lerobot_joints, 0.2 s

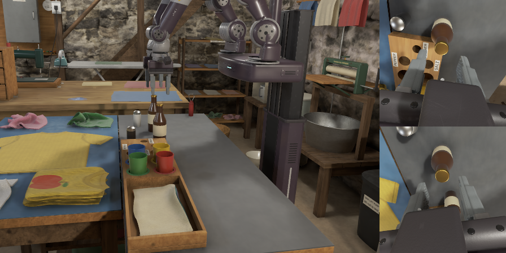R joints -11 34 17 102 0 27 101, 443 -116 220, 0 0 -100, -100 -1 0, 49. L joints -18 27 32 90 -1 31 -72, 437 66 222, 0 1 -100, -100 1 0, 49. Torso joints 840. Base. Camera 610 1462 486, -20 -94 -28, -98 20 3
{"right_j1.pos": -11.5, "right_j2.pos": 33.7, "right_j3.pos": 17.3, "right_j4.pos": 101.7, "right_j5.pos": 0.0, "right_j6.pos": 27.3, "right_j7.pos": 100.7, "right_grip.pos": 52, "left_j1.pos": -17.8, "left_j2.pos": 26.7, "left_j3.pos": 31.8, "left_j4.pos": 90.3, "left_j5.pos": -0.6, "left_j6.pos": 31.5, "left_j7.pos": -72.1, "left_grip.pos": 52, "t1.pos": 840.3, "forward.pos": 0.0, "left.pos": 0.0, "turn_left.pos": 0.0}

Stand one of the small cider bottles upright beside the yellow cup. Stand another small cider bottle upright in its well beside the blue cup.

{"right_j1.pos": -11.5, "right_j2.pos": 33.7, "right_j3.pos": 17.2, "right_j4.pos": 101.6, "right_j5.pos": -0.2, "right_j6.pos": 27.3, "right_j7.pos": 100.9, "right_grip.pos": 52, "left_j1.pos": -17.7, "left_j2.pos": 26.7, "left_j3.pos": 31.8, "left_j4.pos": 90.3, "left_j5.pos": -0.5, "left_j6.pos": 31.4, "left_j7.pos": -72.2, "left_grip.pos": 52, "t1.pos": 840.3, "forward.pos": 0.5, "left.pos": -0.4, "turn_left.pos": 0.0}
